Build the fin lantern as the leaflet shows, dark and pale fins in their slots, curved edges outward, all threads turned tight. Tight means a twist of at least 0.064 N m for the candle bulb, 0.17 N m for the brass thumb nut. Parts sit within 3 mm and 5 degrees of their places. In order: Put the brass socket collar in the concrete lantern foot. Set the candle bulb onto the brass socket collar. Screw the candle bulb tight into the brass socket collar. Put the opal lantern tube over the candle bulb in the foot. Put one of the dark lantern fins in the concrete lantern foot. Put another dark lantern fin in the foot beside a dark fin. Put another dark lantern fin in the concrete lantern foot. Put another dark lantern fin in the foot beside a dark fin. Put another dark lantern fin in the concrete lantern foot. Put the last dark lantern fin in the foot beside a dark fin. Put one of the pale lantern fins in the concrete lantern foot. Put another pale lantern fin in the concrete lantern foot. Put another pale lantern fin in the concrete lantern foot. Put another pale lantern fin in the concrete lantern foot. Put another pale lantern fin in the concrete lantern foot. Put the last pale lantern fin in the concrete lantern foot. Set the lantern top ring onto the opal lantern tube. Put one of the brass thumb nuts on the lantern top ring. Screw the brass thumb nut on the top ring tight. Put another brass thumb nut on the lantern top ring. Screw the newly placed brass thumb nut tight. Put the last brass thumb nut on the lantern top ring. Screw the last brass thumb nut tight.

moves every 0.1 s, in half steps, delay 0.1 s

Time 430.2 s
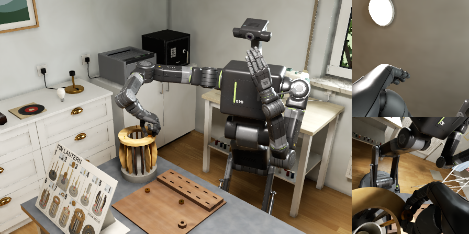C527 R466703616499600501600501508016t514531624i524561626m506563626r490540561l479540555e457651686 L578610608466448578521576561096t515512623i521394624m504394625r487393622l472396602e621727600

R503498501498624501500t502512497i499493498m500492497l500500498
R503498501498624501500t502514496i499492498r500501497l500501498
R504498499498618501500t502515496l500501498
R504498499497612499500
R504498499497604499500t503515496i498493497r499501499l500501499
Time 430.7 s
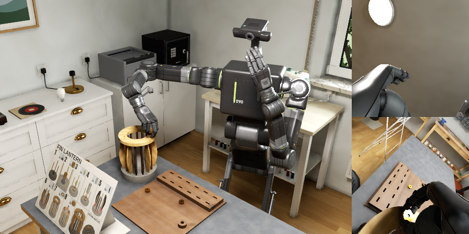C527 R466703616499600501557501418015t513531624i525560626m506562626r490541557l479541552e462658711 L578610608466448578521576561096t515512623i521394624m504394625r487393622l472396602e621727600

R502498499498598501500m500492497l500501499e522522545
R504498499500594500500
R503498497500594500500r500501499
R501498497500594500500
R502498499501594502500
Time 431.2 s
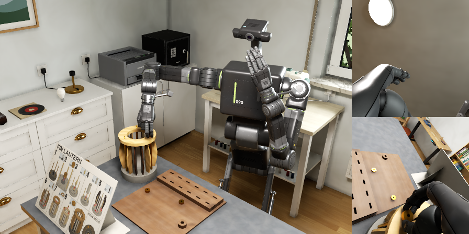C527 R466703616500600500483500401015t514531624i524561625m506563626r490542557l478542551e465661717 L578610608466448578521576561096t515512623i521394624m504394625r487393622l472396602e621728599

R502498499501598502500
R501498497500604500500e471468421
R501498497500614500500e470454394 Le500498506
R501498497500620500500
R501496497501610502500
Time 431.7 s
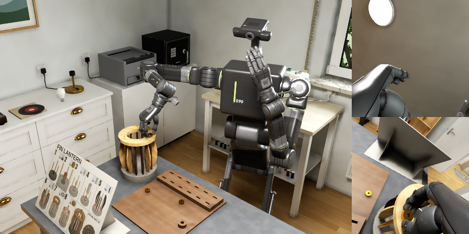C527 R466703615501600499408500460016t514531624i524561625m506563626r490542556l478542551e458652696 L578610608466448578521576561096t515512623i521394624m504394625r487393622l472396602e621727601

R501496497503588501500
R502496499503552501500
hold
hold
R502496499502502499500
